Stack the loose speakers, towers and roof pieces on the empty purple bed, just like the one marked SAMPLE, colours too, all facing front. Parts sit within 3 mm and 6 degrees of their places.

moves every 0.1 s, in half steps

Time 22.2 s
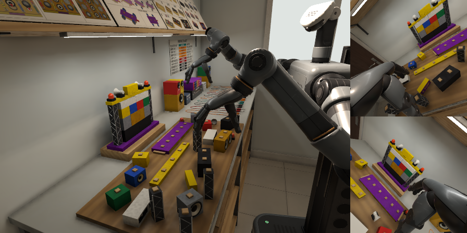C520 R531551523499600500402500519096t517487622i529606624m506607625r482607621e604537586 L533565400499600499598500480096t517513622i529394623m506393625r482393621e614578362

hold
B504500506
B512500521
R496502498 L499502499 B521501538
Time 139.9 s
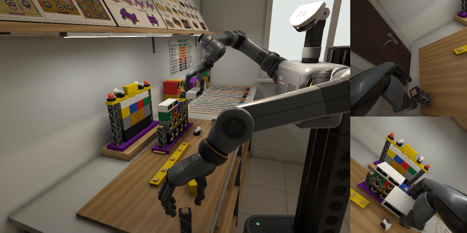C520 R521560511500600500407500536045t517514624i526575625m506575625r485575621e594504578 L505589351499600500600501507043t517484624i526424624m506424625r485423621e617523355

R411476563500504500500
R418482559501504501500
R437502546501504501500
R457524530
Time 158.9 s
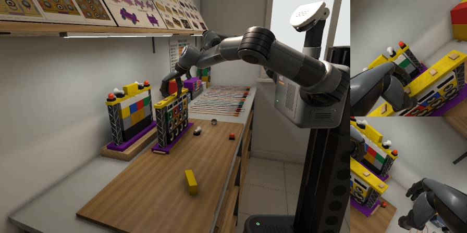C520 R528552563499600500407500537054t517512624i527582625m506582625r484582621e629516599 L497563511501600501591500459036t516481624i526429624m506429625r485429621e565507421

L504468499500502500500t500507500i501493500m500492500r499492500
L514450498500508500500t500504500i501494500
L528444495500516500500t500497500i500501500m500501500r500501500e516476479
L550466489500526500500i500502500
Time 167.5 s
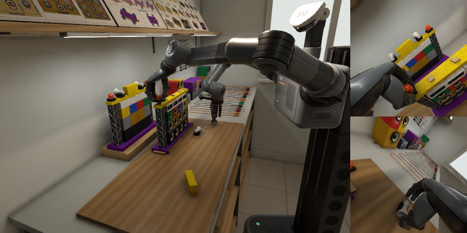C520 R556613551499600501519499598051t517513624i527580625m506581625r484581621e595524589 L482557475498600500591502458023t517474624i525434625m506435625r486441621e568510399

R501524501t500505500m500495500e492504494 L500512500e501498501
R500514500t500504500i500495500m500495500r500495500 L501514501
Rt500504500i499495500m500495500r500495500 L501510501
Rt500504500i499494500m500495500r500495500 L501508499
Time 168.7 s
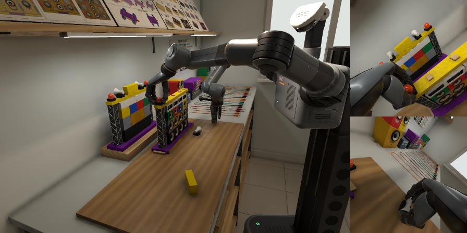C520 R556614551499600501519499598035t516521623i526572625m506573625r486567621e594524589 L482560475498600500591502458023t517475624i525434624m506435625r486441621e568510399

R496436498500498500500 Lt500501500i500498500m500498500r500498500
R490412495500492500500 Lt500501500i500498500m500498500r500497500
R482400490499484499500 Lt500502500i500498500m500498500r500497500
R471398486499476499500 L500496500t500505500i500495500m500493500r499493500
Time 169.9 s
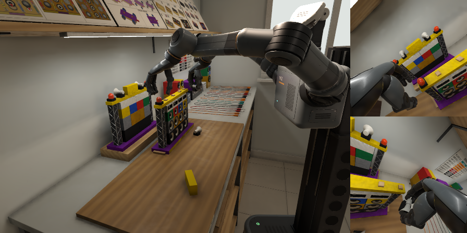C520 R527560538499600500446499584035t516520623i526572625m506572625r486566621e600507585 L486547465498600500594502466039t516481623i526425625m506425624r485425621e574506392

R434430469499448501500 L539542402500476500500e551502426
R436432470500448503500 L542544399501476499500e554510426
R438440473500452503500 L544546401500476497500
R441458476499456501500 L544546401500476497500
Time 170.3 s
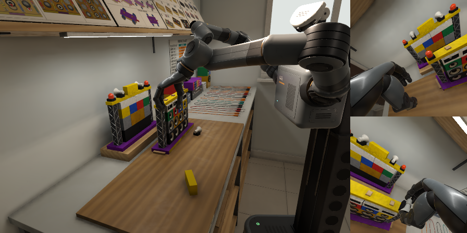C520 R512543530499600501416499554035t517520623i526572625m506572625r486566621e597505581 L497558441498600501599502486039t516481623i526425625m506425624r485425621e586508376

R454496480499466501500 L542548399500476497500
R469530488499476501500 L539546399499476499500
R483548494499486501500 L541546401499476499500
R494548497 L542546405499476499500
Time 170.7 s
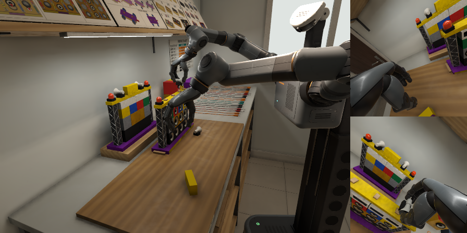C520 R506550528499600500408499540035t517520623i526572625m506572625r486566621e594508581 L506569418498600500600502504039t516481623i526425625m506425624r485425621e601515363

R500534500 L536556419499480499500
R501520501 L526568437501484499500
R500510500 L515580464
R499506501 L505586487
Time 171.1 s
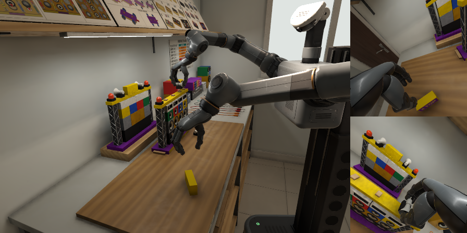C520 R506553528499600500408499540035t517520623i526572625m506572625r486566621e594509581 L511584407499600501599501514039t516481623i526425625m506425624r485425621e609520357

R499504501 L500588500499500499500e479508504
L500584503e477504505
L501568501
L501552499
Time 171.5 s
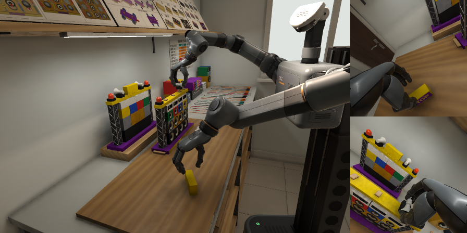C520 R506554528499600500408499540035t517520623i526572625m506572625r486566621e594510581 L511601407500600500599500514039t516481623i526425625m506425624r485425621e604522358

L501532499
L500516500
L500508500
L501504501
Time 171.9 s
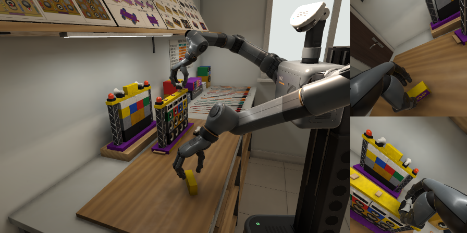C520 R506554528499600500408499540035t517520623i526572625m506572625r486566621e594510581 L511605407499600500599501514039t516481623i526425625m506425624r485425621e603523359

hold
L500500500
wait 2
R500504500501500499500 L500510500
R500510497 L499520499500498500500
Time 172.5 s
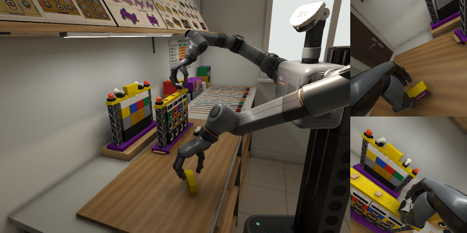C520 R506554528499600500408499540035t517520623i526572625m506572625r486566621e594510581 L511606407499600500599501514039t516481623i526425625m506425624r485425621e602524359

R500514497 L500528497
R500514500 L500530497t500498500i500502500m500502500r500503500
R501512501e503496500 L500528500t500496500i500505500m500505500r500505500
R501512501 L501522501t500496500r500505500
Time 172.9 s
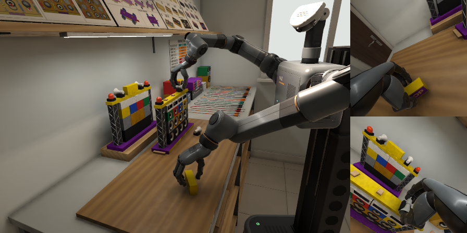C520 R506557528500600501408499540035t517520623i526572625m506572625r486566621e593510581 L510612406500600500599500515036t516480623i526427625m506427624r485428621e600525359

L501512501t500496500i500505500m500505500r500505500
R500502500 Lt500496500i500505500m500505500r500505500
Lm500505500r500505500
Rt504518497 Lt500496500i500505500m500505500r500505500
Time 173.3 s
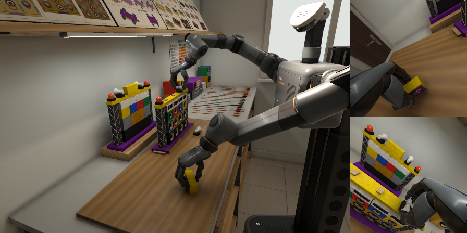C520 R506558528499600500408499540035t517520623i526572625m506572624r486566621e593510581 L510614407499600500599501515025t517475623i525433625m506433624r486434621e599526359

Lt500496500i500505500m500505500r500505500
Lt500501500i500502500m500499500r500505500
Lt501493498i500502499m500501499r500501500
Lt501485497i500506498m500502499r500502499
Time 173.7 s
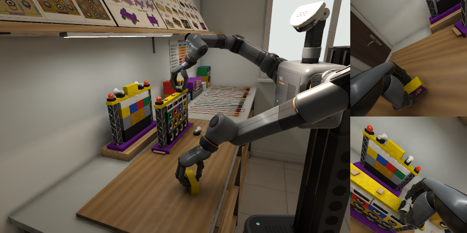C520 R506558528499600500408499540035t518520624i526572625m506572624r486566621e593510581 L510614407499600500599501515024t517476624i525435625m506435624r486438622e599526359

Rt501519496 Lt502480494i499509497m500505498r500503499
Lt501482495
Rt501509498i500494499m500497499 L500490500t501482495i499511497m500506498
R500500500t501500500i500499500m500499500 L500474500
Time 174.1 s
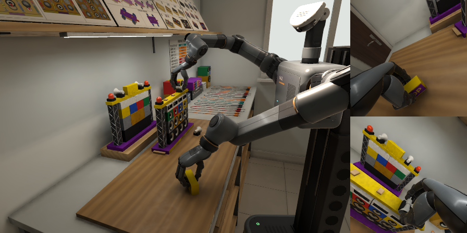C520 R506558528500600500408499540035t518520624i526572625m506572624r486566621e593510581 L511614407499600500599501515021t517473623i525435625m506436624r486437621e600526359

R500498500t501499500i500501500m500501500r500501500 L498448507
Rt500499500i500502500m500502500r500502500 L497422523500504500500
Rt500499500i500502500m500503500r500503500 L495410544500508500500
Rt500498500i500503500m500503500r500504500 L491412566500510500500
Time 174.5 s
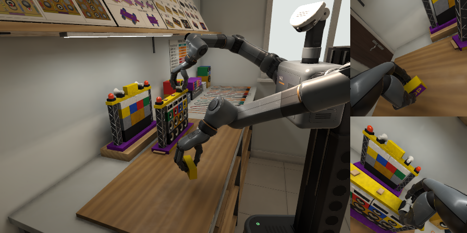C520 R506558527500600500408499540040t518518624i526574625m506574625r486567621e593510581 L510598411499600501599501512021t517473623i525435625m506436624r486437621e602522359

R501492501t500493500i501508500m500508500r499512500 L489420587499512499500e465466527
R501476504t499494500r499513500 L486432601499516499500e451464538
R508460517499498499500r499511500 L484440609499516501500e445468544
R519448534 L486442610500516500500e445470549
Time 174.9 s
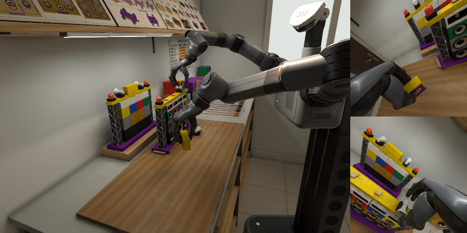C520 R506553529500600500408500539053t517512624i527581625m506581625r484580621e595509582 L507583433499600500600501501021t517473623i525435625m506436624r486437621e593515367

R535456560t499506500i500495500m500495500r500495500 L487440611500516500500e446468557
R550476588500498500500m500495500r500495500 L487438611501518501500e449472559
R559492606m500495500r500495500 L487438611501518501500e453472564
R562498612500498500500t500504500m500499500r500498500 L486440610500516500500e456472570
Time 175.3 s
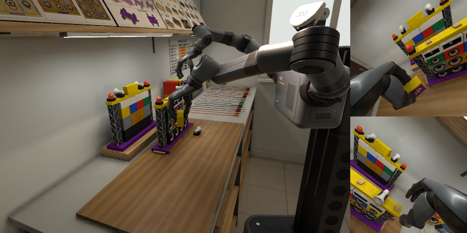C520 R516547547500600500408500538044t517517624i526577625m506577625r485577621e611511592 L504569457499600500599501488021t517473623i525435625m506436624r486437621e581508380

R561498611500498500500t501509499i500496500m500498500 L486442610500516500500e460474574
R559500609500498500500t500501500i500498500m500499500 L484442609501516501500e463478577
R559500606501498499500t500498500i500499500 L486442607501516501500e465482580
R558498602501498499500i500501500 L487440609501518501500e469486584
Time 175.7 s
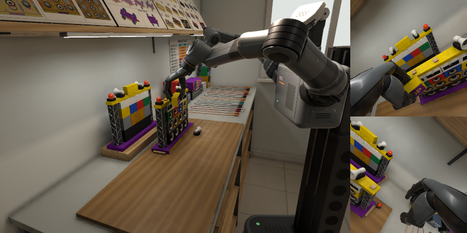C520 R529547571499600500407499537038t517520624i526574625m506576625r485576621e633517600 L501556482500600500597501476021t517473623i525435625m506436624r486437621e573503398

R549500586500498500500 L487442606500518500500e475490587
R537506562 L486444601500516503500e479494589
R520514536 L488460589500512503500e485498577
R507526513 L490486568501510501500e489506561
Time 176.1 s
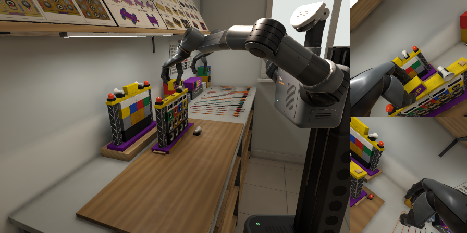C520 R538547586499600500407499536041t517518624i526575625m506576625r485576621e645522601 L498545502499600500594501465021t517473623i525435625m506436624r486437621e568502417

R500526500 L490512542503508500500
L495532518
L500536506
L501524501
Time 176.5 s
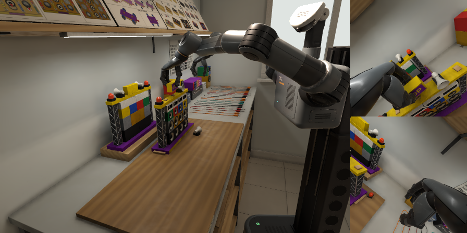C520 R538551586499600500407499536041t517518624i526575625m506576625r485576621e646523601 L497550510499600501592501461021t517473623i525435625m506436624r486437621e566505422

L501514499
hold
L499504499
R500500500
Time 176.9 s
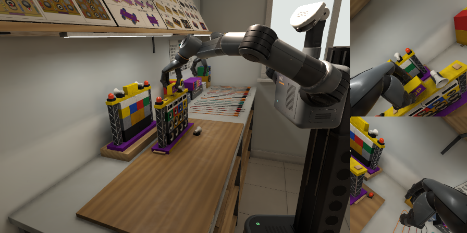C520 R538551586499600500407499536041t517518624i526575625m506576625r485576621e646523601 L497552510499600501592501461021t517473623i525435625m506436624r486437621e566506421

L500500500
Lt500482495
hold
hold
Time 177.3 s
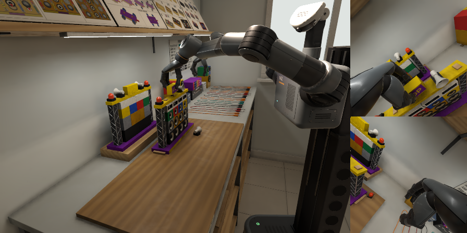C520 R538551586499600500407499536041t517518624i526575625m506576625r485576621e646523601 L497552511499600501592501461021t516473623i525436625m506436624r486437621e566506421

L501500499499506501500
L503504500499510501500
L503506500500510500500
L501506499500506500500
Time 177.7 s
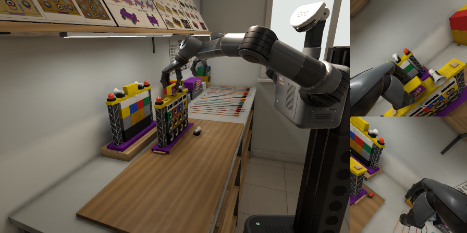C520 R538551586499600500407499536041t517518624i526575625m506576625r485576621e646523601 L497553511499600500590501456021t516473623i525436625m506436624r486437621e565506420

L501510499500504500500
L500514500
L500514500
L500512500
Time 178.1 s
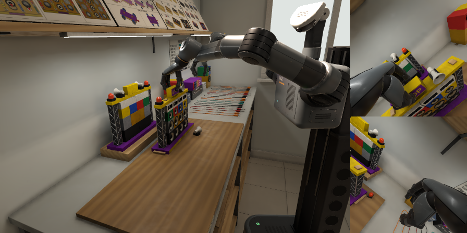C520 R538551586499600500407499536041t517518624i526575625m506576625r485576621e646523601 L497556511499600500589501454021t516473623i525436625m506436624r486437621e565508420

L500506500
hold
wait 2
Lt500487497i500508498m500504499
Lt500495499i500503499m500501499r500501500
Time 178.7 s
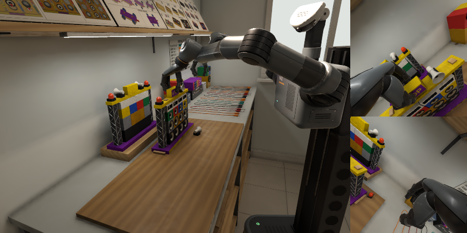C520 R538551586499600500407499536041t517518624i526575625m506576625r485576621e646523601 L497556511499600500589501454021t516474623i525436625m506436624r486437621e564508420

Lt500501500i500499500m500499500r500499500
L501498499t500501500i500498500r500498500
Lt500501500i500498500m500498500r500498500
L500496500t500502500i500498500m500497500r500497500
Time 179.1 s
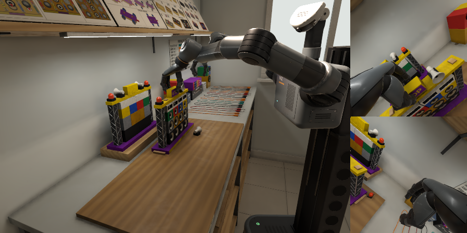C520 R538551586499600500407499536041t517518624i526575625m506576625r485576621e646523601 L497556510499600500589501454026t516476624i525433625m506434624r486435622e565508419

L500482500500498500500t500505500i501494500m500493500r499493500e506488503
L503466500500496500500t500506500i501493500m500492500r499490499e510480507
L510446502500488500500t500504500
L520436503500474500500t501500500i500498500m500499500r500497500
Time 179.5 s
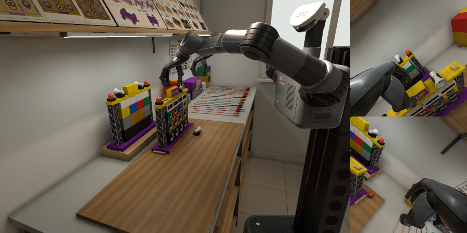C520 R538551586499600500407499536041t517518624i526575625m506576625r485576621e646523601 L499547511499600500592501461038t516481624i526427625m506426624r485426621e566504421

L535454505500454500500t501504500i501495500m500495500r500495500
L548484507500438500500t500508500i501492500m500492500r499492500
L552508508500428500500t500508500e526466550
L555522509500424500500e527472563
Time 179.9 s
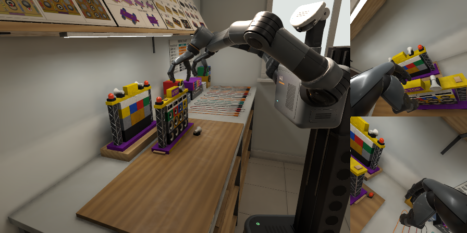C520 R538551586499600500407499536041t517518624i526575625m506576625r485576621e646523601 L509545512499600501600501508052t517488624i527419625m506419624r484418621e572496428

L558530509499422499500r500499500e522484570
L558534509499422499500e518496574
L554546507499428501500e514506570
L547560505497436500500e507518562
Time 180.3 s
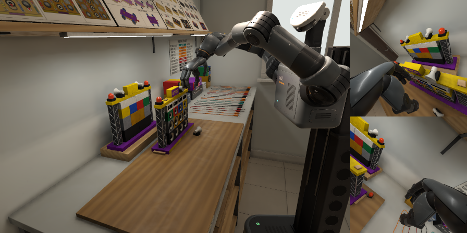C520 R538551587499600500407499536041t517518624i526575625m506576625r485576621e646523601 L521553514498600501580501560054t517489624i527419625m506418624r484418621e576495443

L537576504499450499500e499528551
L527588502499464499500e492532538
L516594502500478500500e487534527
L508594500500488500500e485534519
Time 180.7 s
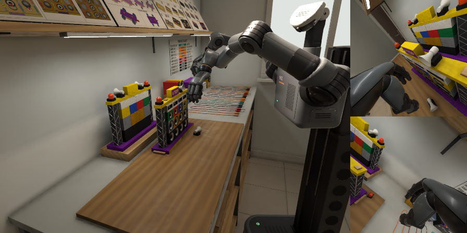C520 R538551587499600500407499536041t517518624i526575625m506576625r485576621e646523601 L526570515498600500563501577054t517489624i527419625m506418624r484418621e574501452

L504592499e484536515
L501590499e484538512
L500590500e485538514
L500588500e487540515
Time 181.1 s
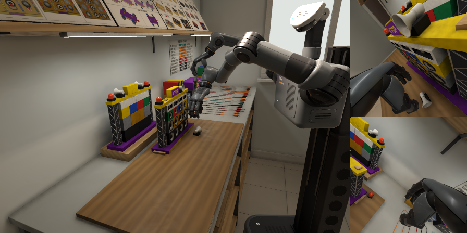C520 R538551586499600500407499536041t517518624i526575625m506576625r485576621e646523601 L526590515499600500562501579054t517489624i527419625m506418624r484418621e571510455

L501572499e490534512
L503556500e493528510
L500534500e496518507
L500518500
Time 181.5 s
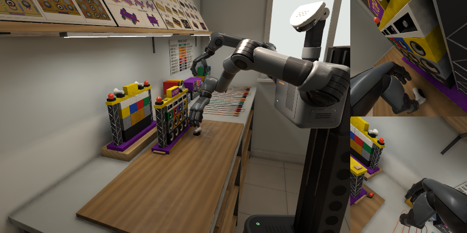C520 R538551586499600500407499536041t517518624i526575625m506576625r485576621e646523601 L526604515499600500562501579054t517489624i527419625m506418624r484418621e569516458

L500508500
L501506499
hold
hold
hold
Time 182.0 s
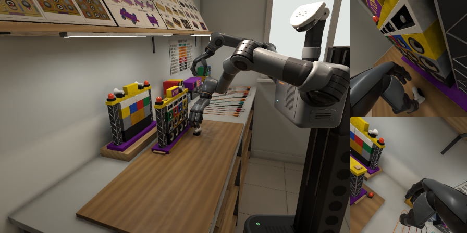C520 R538551586499600500407499536041t517518624i526575625m506576625r485576621e646523601 L526605515499600500562501579054t517489624i527419625m506418624r484418621e569517458

L500510500501500499500
L501522499
L501532499
L500536500t500497500i500503500m500503500r500503500
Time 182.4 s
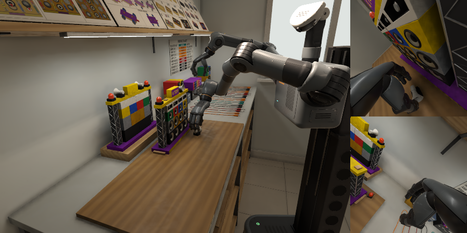C520 R538551586499600500407499536041t517518624i526575625m506576625r485576621e646523601 L526609515499600500562500579054t517489624i527419625m506418624r484418621e568519458

L500532500t500494500i500505500m500505500r500505500
L501524499
L501514499t500495500i500505500m500505500r500505500
Lt500496500i500505500m500505500r500505500
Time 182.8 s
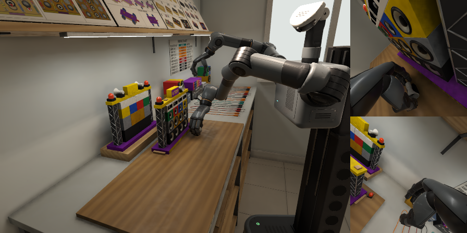C520 R538551586499600500407499536041t517518624i526575625m506576625r485576621e646523601 L526615515499600500562500579043t517483624i526424625m506423624r485423621e568523459

Lt500496500i500505500m500505500r500505500
Lt500496500i500505500m500505500r500505500
Lt500501500i500500499m500505500r500505500
Lt500496500i500502500m500501500r500505500
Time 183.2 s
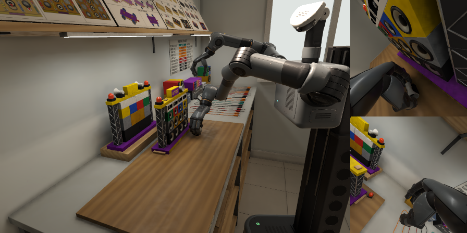C520 R538551586499600500407499536041t517518624i526575625m506576625r485576621e646523601 L526615515499600500562500579038t517482624i526427625m506428625r485429621e568523459

Lt501488498i500506499m500501499
Lt501485497i499507499
Lm500503499
L500496500t502487498i499510498m500505499r500502500
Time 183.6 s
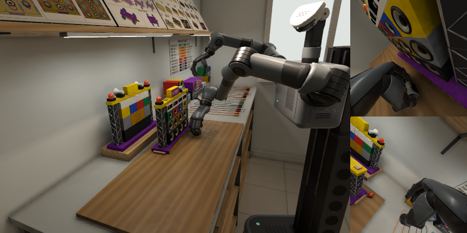C520 R538551586499600500407499536041t517518624i526575625m506576625r485576621e646523601 L526615515499600501562500579036t516479623i526427625m506427624r486433621e568523459

L500484500
L500466500t502487498i499511498
L500440500e509464492
L500418500e512452486
